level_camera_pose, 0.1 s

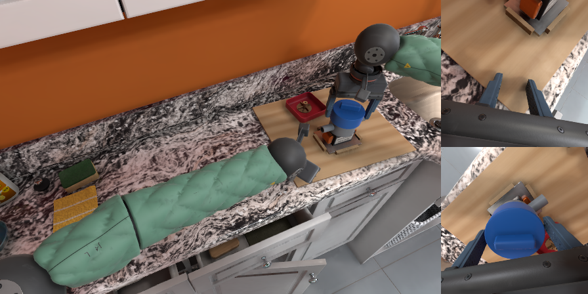R 325 552 555, 0 100 0, -99 0 13, 94. L 193 647 440, 39 82 42, 73 0 -68, 41. Camera 1584, -5 77 63, 100 6 0
R581638389500600500401500513094 L548662360539582542573500432041

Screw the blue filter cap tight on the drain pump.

R581638389500600500401500513090 L548663360539582542573500432041
